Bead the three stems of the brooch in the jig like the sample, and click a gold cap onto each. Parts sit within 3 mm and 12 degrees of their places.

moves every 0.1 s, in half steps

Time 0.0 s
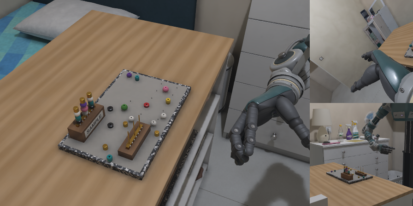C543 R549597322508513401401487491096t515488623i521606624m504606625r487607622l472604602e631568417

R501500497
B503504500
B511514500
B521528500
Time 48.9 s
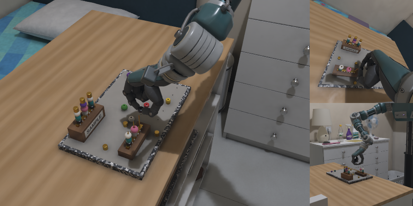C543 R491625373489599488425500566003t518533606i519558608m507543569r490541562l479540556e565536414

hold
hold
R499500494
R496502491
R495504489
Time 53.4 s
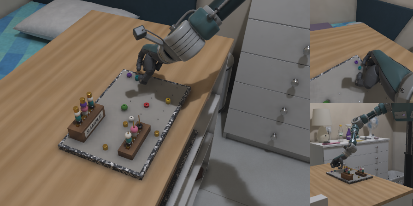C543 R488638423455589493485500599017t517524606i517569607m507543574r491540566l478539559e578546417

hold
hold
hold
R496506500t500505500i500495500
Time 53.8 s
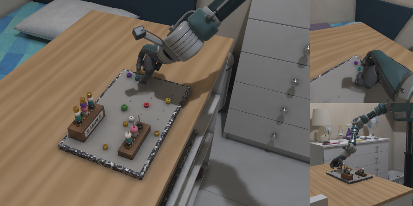C543 R487638423455589493485500599017t517524606i517569607m507543574r491540566l478539559e578546417

R492516502
R491522500i500495500
R495520498i500495500
R496514497t500501500i500495500
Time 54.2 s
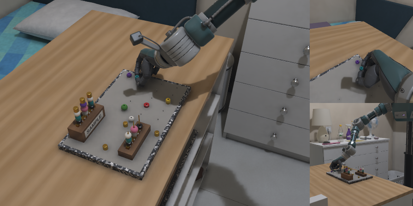C543 R486642424455589493485500599008t517529606i518562608m507543574r491540566l478539559e576549414

R499508498t500502500i500495500
R501504497t500503500i500495500
Rt500504500i500495500
Rt500504500i500495500
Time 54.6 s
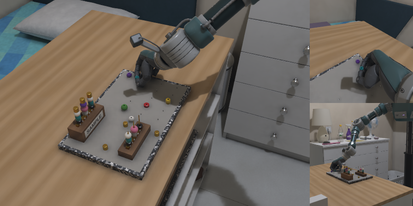C543 R486643424455589493485500599003t517532606i518557608m507543574r491540566l478539559e576550413

Rt500501500i500499500
Rt500501499i500498498m499500499r500500499l501500499
Rm500500498r499500497l501501498
Rt500502499i500497499m500500497
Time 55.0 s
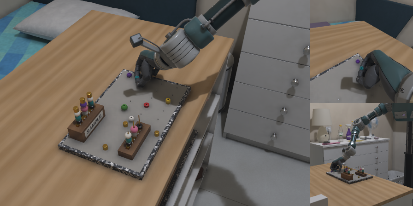C543 R486643424455589493485500599002t518532606i519556608m506543572r490540564l479540558e576550413

R502494495500498500500m500500497r500500497l500500498
R501484488500492500500
R503472470500482500500
R507466443501472502500e514474524
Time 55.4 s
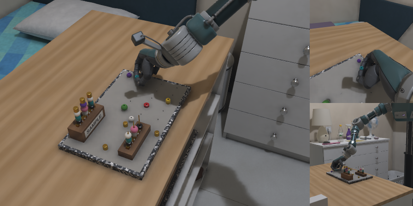C543 R486640420456589490477500597002t518533606i518557609m506543570r490540562l479539556e577548415

R509466420500464500500
R511468410500462500500
R510468408500460500500
R510470408500460500500e507482514
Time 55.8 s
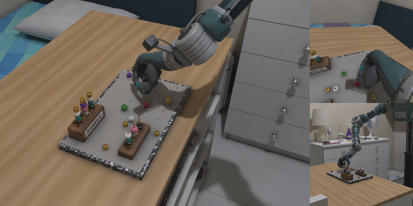C543 R488634402460589479453499588002t518533606i518557609m506543570r490540562l479539556e580544419

R508468409498460501500e499480512
R508468409498462501500e496480509
R511470410500462500500e496482506
R510470408500462500500e490484503
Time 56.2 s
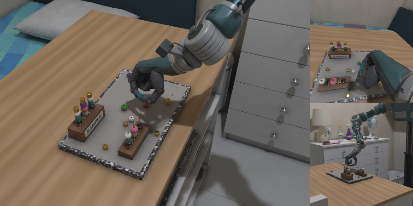C543 R490628384466589469431499573002t518533606i518557609m506543570r490540562l479539556e580540421

R509476420500466500500e489486501
R505484439500472500500
R504492462500482500500
hold
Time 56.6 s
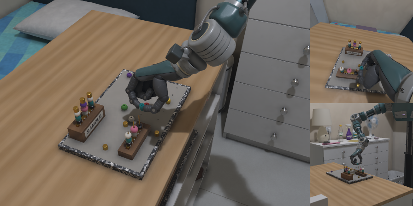C543 R492625374472589464420499560002t518533606i518557609m506543570r490540562l479539556e578538421

hold
hold
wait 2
R496500491
R492500484
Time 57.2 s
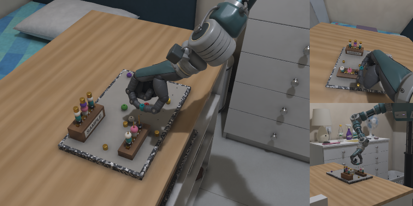C543 R491625373472589464420499560002t518533606i518557609m506543570r490540562l479539556e578538421

R488502481
R490504485
R496504491
R500504496
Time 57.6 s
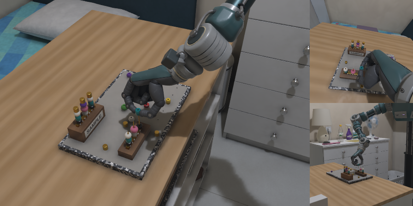C543 R489626371472589464420499560002t518533606i518557609m506543570r490540562l479539556e576539419

R501504497
R501506497
R501508497
R501512497
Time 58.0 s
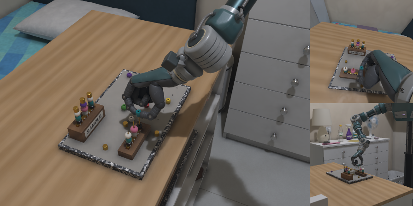C543 R490627371472589464420499560002t518533606i518557609m506543570r490540562l479539556e576540419

R501516497
R501520497e495508494
R501522497
R501522497
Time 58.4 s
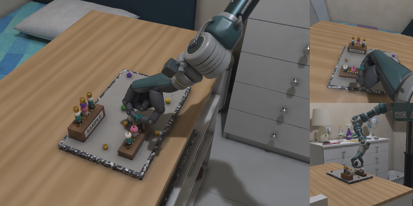C543 R489631371472589464420499560002t518533606i518557609m506543570r490540562l479539556e575542418

R502520499
R501514497t500501500i501496498m500500499r500501499l500501499
hold
hold
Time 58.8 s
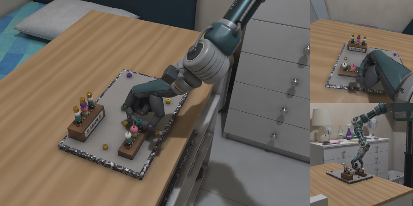C543 R489634371472589464420499560002t518533607i519556608m506543569r490541561l478540555e575545416

hold
R501500497i501497498
R501502497t500500499i500499500
Rt500499500i500501500
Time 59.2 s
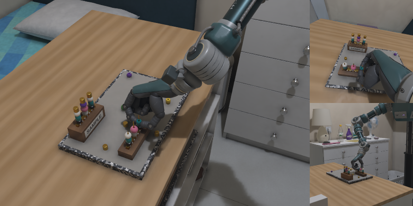C543 R489635371472589464420499560002t518533607i519556609m506543569r490541561l478540555e575545416

Rt500498500
Rt500498500i500502499
R500494500t500497501i499503500
R499480503500498500500t500495500i499507500m500500501r500500501l500500501
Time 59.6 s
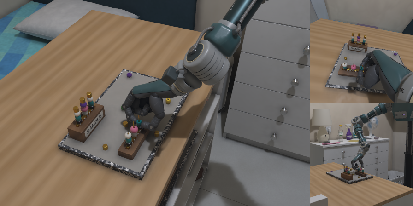C543 R489634371472589464420499560006t518530607i519559608m506543569r490541561l478540555e575545416

R498466510t499491501i498512500m500500503r500500502l500500502
R495466540500496500500t499493500i499510499m500500504l500499503e508462525
R491476576t499497499r500500502e513460527
R486494603500496500500m500500502r500500502l501499502e514464524
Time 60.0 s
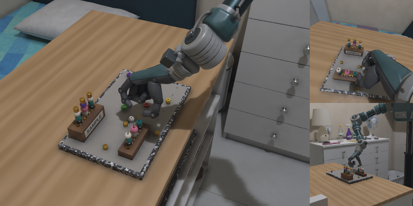C543 R488629378473589463419499558020t517522607i517570608m506543573r490541563l478539558e577538420

R486508607500496500500t500501499
R487516609500496500500m500500501r500499502
R488516606500496500500
R486516607500496500500
